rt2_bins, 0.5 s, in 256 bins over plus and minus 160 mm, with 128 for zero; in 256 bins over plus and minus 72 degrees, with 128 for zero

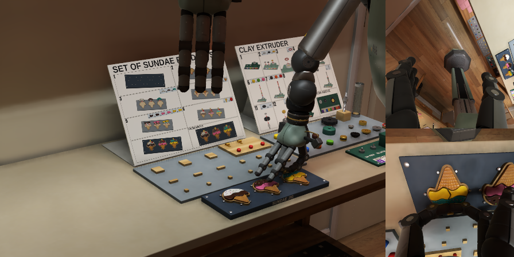R 209 -505 25, 6 7 -100, 75 65 9, 0, tips 0 -9 127, 23 100 132, 0 6 129, -23 100 132. L 450 185 506, 0 0 -100, 0 -100 0, 126, tips 0 76 145, 23 -74 147, 0 -74 147, -23 -74 147. Base. Camera 434 1120 765, 3 -93 -36, -100 -4 4

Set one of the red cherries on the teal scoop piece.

0 128 127 147 128 128 128 228 128 123 128 128 131 126 128 134 128 128 131 125 127 128 128 128 128 128 0 128 128 128 128 128 128 128 128 128 128 128 128 128 128 128
